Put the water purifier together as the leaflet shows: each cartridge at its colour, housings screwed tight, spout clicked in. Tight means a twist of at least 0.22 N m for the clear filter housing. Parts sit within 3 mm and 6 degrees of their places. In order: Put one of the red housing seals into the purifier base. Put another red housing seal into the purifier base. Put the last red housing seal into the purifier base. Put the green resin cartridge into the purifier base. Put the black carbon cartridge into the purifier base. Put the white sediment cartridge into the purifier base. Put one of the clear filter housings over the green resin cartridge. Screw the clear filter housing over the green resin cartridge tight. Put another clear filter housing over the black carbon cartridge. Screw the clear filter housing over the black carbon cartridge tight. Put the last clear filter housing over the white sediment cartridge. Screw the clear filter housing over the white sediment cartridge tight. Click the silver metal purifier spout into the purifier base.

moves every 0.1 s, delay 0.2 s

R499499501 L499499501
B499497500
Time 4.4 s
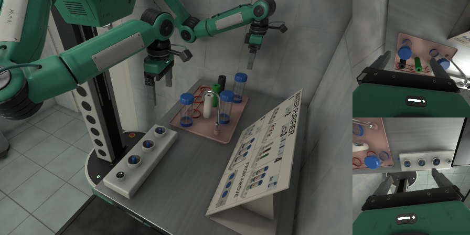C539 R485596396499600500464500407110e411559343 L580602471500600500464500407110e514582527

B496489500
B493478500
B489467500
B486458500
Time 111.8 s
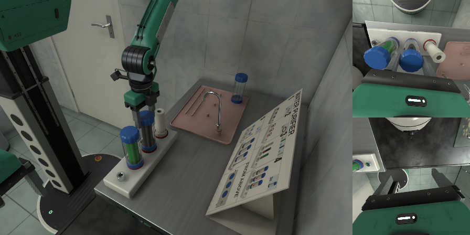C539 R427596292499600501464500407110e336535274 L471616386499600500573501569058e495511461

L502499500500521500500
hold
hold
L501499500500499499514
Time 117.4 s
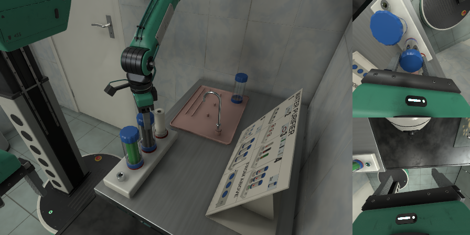C539 R427596292499600501464500407110e336535274 L471617386500600499488501599058e495513462

L502499501500555500500
L502499501500555500500e499497496
L502499501500555500500
L502499501500551499500
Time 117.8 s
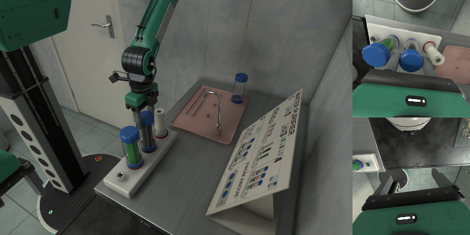C539 R427596292499600501464500407110e336535274 L471617386499600499565501576058e495511461

L501499500500532499500
hold
L502498500500502500500
hold
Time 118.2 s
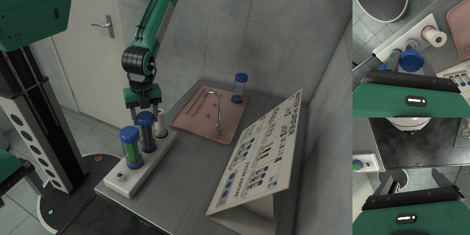C539 R427596292499600501464500407110e336535274 L471617386500600500597500526058e495511461

hold
L501499500500499499514
L501499500500499499512e499497496
hold
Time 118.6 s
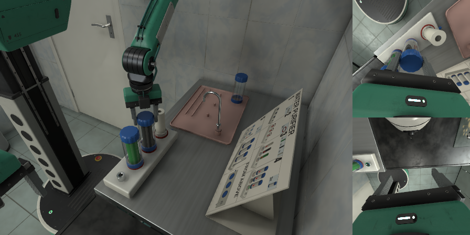C539 R427596292499600501464500407110e336535274 L471617386499600500597501525058e495511461

hold
hold
hold
L499499502500496500500
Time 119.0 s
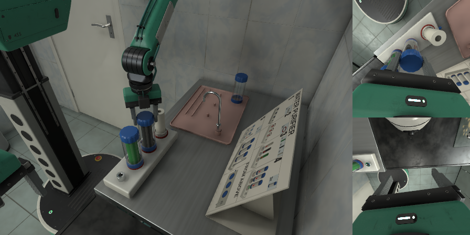C539 R427596292499600501464500407110e336535274 L471617386500600499597500525070e494510460

L499498502500477500500
L499499502500457500500e500504500
L499499502500448500500
L500499501500447500500e500503500
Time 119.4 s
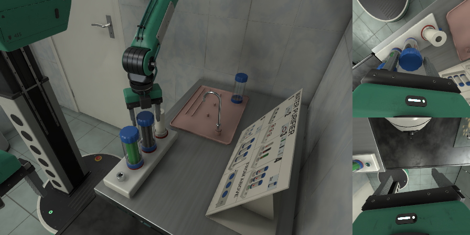C539 R427596292499600501464500407110e336535274 L472617386500600500588500547070e495511461

L500499501500447500500
L499499501500446500500
L499500502500446500500e500504500
L499500502500447500500
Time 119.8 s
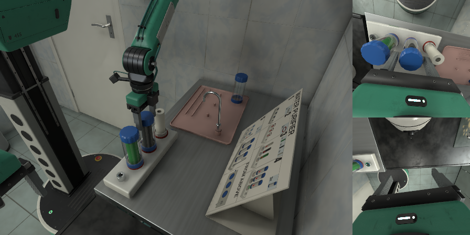C539 R427596292499600501464500407110e336535274 L472617386500600500527500596070e495512462

L499499501500447500500
L499499501500446500500
L500499501500446500500e500505501
L500499502500447500500
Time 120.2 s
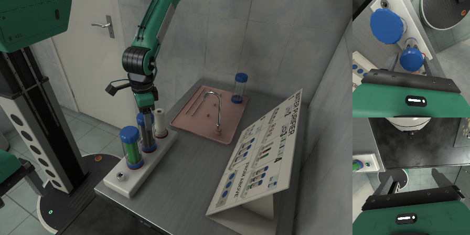C539 R427596292499600501464500407110e336535274 L471617386500600499449500586070e495514463

L499500501500447500500e500504501
L499500501500446500500
L499499501500446500500
L499499502500447501500e500507502
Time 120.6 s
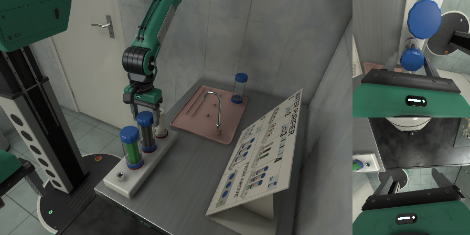C539 R427596292499600501464500407110e336535274 L472617386500600499403500523070e495516464

L499499502500447500500
L500499501500447500500
L499500501500447500500e500507503
L500500502500446500500
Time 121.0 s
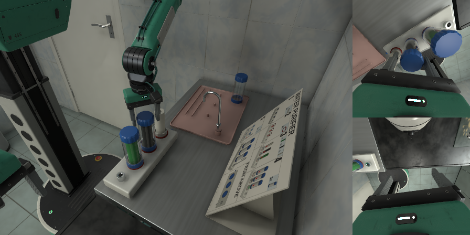C539 R427596292499600501464500407110e336535274 L471617386500600500416500446070e495519466

L499499502500446500500e500506503
L499499502500450500500
L499499501500469500500
hold
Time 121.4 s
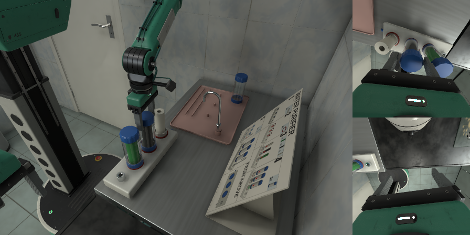C539 R427596292499600501464500407110e336535274 L472617386500600500481500402070e495522467

hold
L499499501500500500478
hold
hold
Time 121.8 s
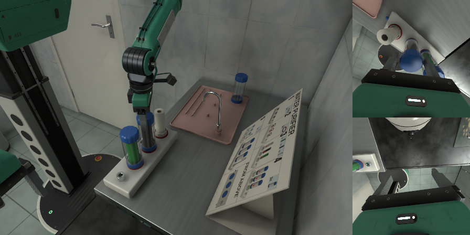C539 R427596292499600501464500407110e336535274 L472617386500600500499500400068e495522467

hold
L500499501500504500500
L500499501500523500500e500496497
L500499501499544500500
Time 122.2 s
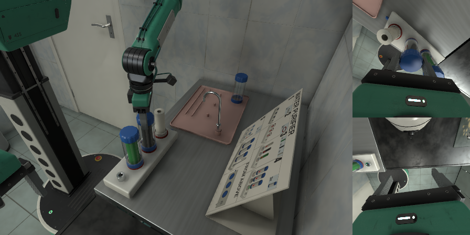C539 R427596292499600501464500407110e336535274 L472617386500600500499500400058e495522467

L500499501499554500500e500494497
L500499502499555500500
L500499502499555500500e500491496
L500499502499555500500
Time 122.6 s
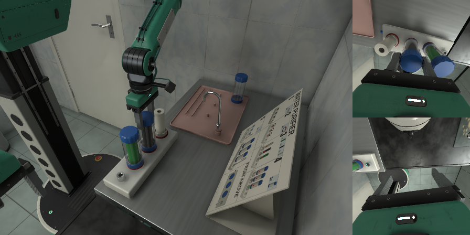C539 R427596292499600501464500407110e336535274 L471617386500600500439500421058e495520466

L500499502499555501500
L500499502499555501500e500494498
L501499502499555501500
L501499502500555501500
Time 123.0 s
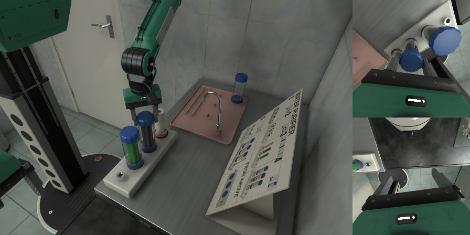C539 R427596292499600501464500407110e336535274 L471617386500600500400500492058e495516464

L501499502500555501500e500495499
L501499502500555501500
L501499502500555500500e500496499
L501499502500555500500e499496496
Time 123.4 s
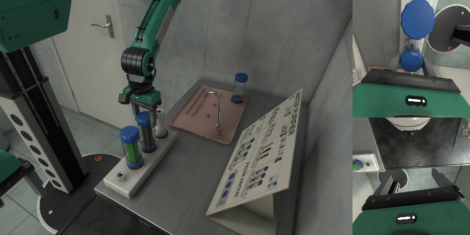C539 R427596292499600500464500407110e336535274 L471617386500600500427500568058e495514463

L502499502500555501500
L502499502500555500500e499495496
L502499502500555500500
L502499501500555500500
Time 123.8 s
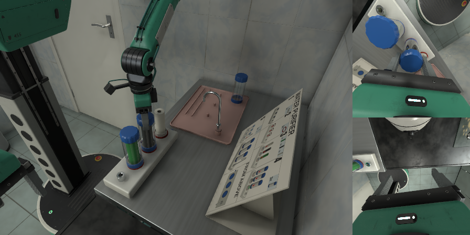C539 R427596292499600501464500407110e336535274 L471617386500600500501500600058e495512461

L502499501500555500500e499497496
L501499501500554500500
L501499501500548500500
L501499501500538499500e499497496
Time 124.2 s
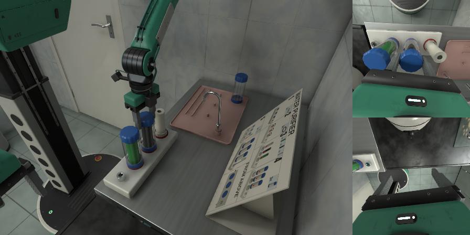C539 R427596292499600501464500407110e336535274 L471618386499600500575501566058e494511461

L501499500500522500500
L502499500500508500500
hold
hold
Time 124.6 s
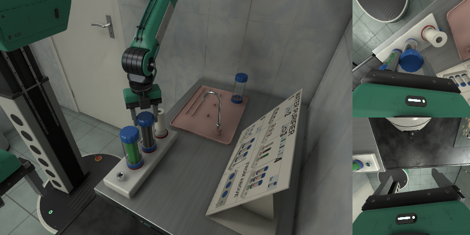C539 R427596292499600500464500407110e336535274 L471618386499600500596501529058e494510460

L501499500500503500514
L501499500500503500512
hold
hold
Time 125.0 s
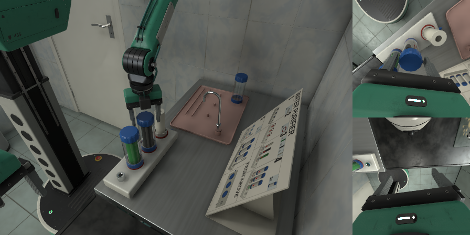C539 R427596292499600501464500407110e336535274 L472618386499600500596501527070e494510460

hold
hold
hold
hold
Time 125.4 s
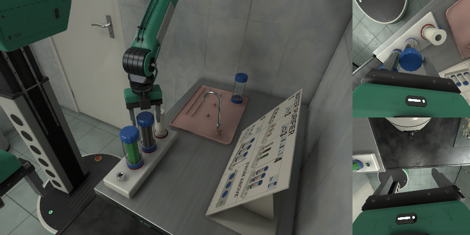C539 R427596292499600501464500407110e336535274 L471618386499600500597501526070e494510460

L500483502
L501467503499499500500
L509460510499494499500
L519462519500488500500e504473527
L529472528500483500500
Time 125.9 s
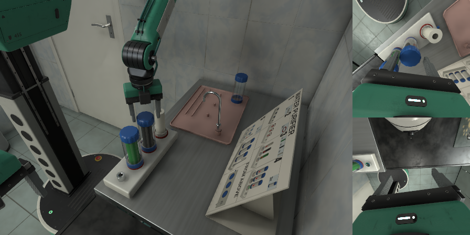C539 R427596292499600501464500407110e336535274 L472609387500600499596500527070e495503465

L536485533500479500510
L539495536501476500500
L539499536501473500500e502499535
L538501536500470500500e501500534
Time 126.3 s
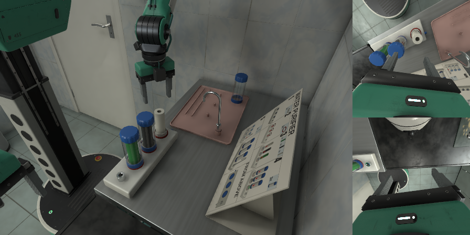C539 R427596292499600501464500407110e336535274 L486599399500600499585500553080e497497482

L539502536500469500500e499499532
L539502536500467500500
L539502536500465500500
L540501536500464500500e498514532
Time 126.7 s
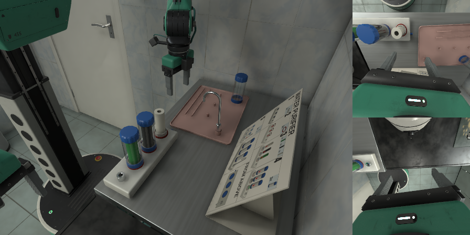C539 R427596292499600501464500407110e336536274 L503600414500600500553500585080e496497496

L539502537501464500500e497515530
L539502537501463500500e497511522
L539502536500463499500e497507517
L539502536500464499500e497504514
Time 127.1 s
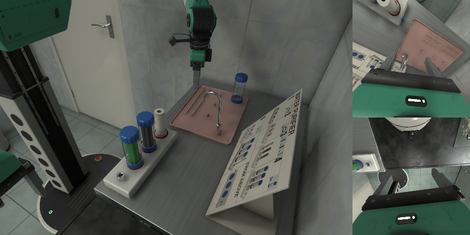C539 R427596292499600501464500407110e336535274 L520601430500600500501500600080e495502509

L538502536500464500500e497504512
L539501536500464500500
L539502536500466500500
L539502536500468500500
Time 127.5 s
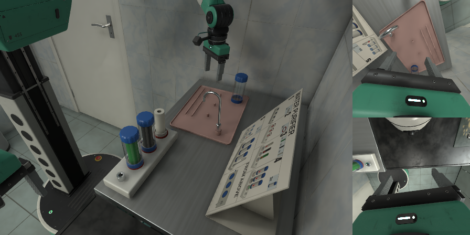C539 R427596292499600501464500407110e336535274 L538602445499600500448500585080e493503516

L539501535501469499500e501508498
L538501535501471499500e502506494
L538502535500474499500e503511493
L538506535500477500500e504517487
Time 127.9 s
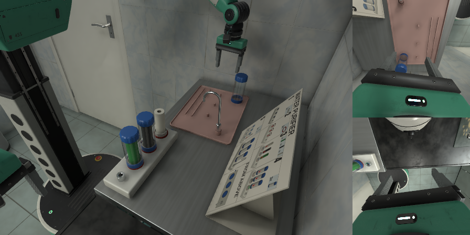C539 R427596292499600500464500407110e336535274 L555603461499600500414499550080e493507517

L536512533500480500500
L526520524500484499500
L515523515500489499500
L506516507501495499500
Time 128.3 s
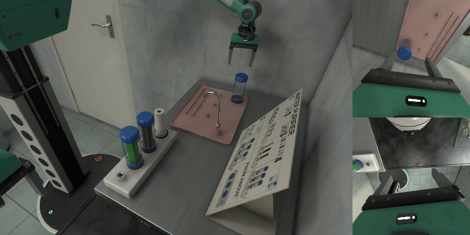C539 R427596292499600500464500407110e336535274 L571607475499600499402499519080e494515512

hold
L499499501500500499500
hold
L499501501
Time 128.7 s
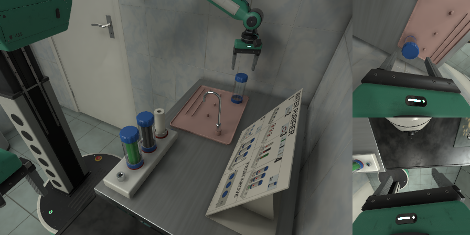C539 R427596292499600500464500407110e336535274 L574613477499600500401500512080e495519510

L500509500
L500518499
L500526499
L500528499
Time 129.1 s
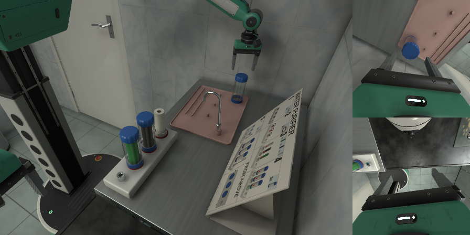C539 R427596292499600500464500407110e336535274 L574616478500600500401500512080e495523508

L499523500
L499515500
L499507501
hold
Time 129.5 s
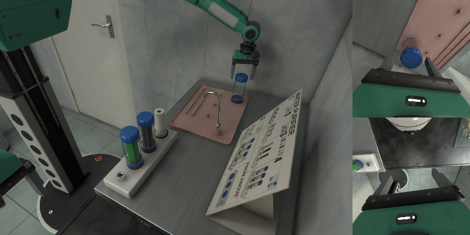C539 R427596292499600500464500407110e336535274 L575627477499600500401499512080e494531502

hold
L498498501500500500468
hold
hold
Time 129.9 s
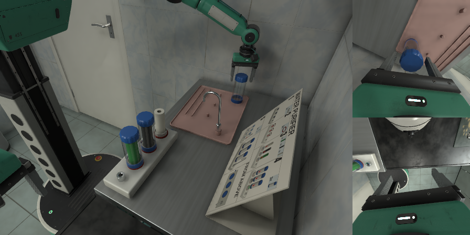C539 R427596292499600500464500407110e336535274 L575628477500600500401500512080e494532502

hold
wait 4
L498499500
hold
hold
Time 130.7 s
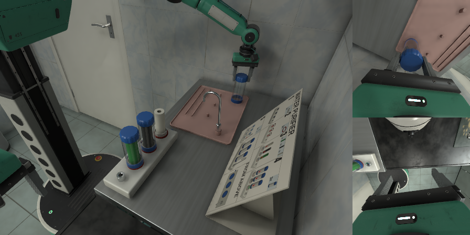C539 R427596292499600500464500407110e336535274 L575628477500600500401500512058e494532502

hold
L496482499500498500500e502484505
L492466497500495500500e503469516
L482458493500489500500e501460524
L469461487500482501500e496466530
